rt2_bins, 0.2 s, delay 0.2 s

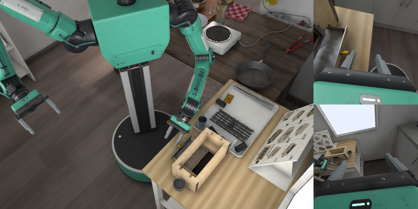R 392 -437 427, 78 49 -40, 53 -85 -1, 110. L 406 68 31, 38 -63 -68, -86 -52 0, 58. Base. Camera 1096 -146 1242, -61 13 -78, 29 96 -6

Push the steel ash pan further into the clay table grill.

0 128 128 128 128 128 128 0 138 134 133 128 128 128 121 128 128 128
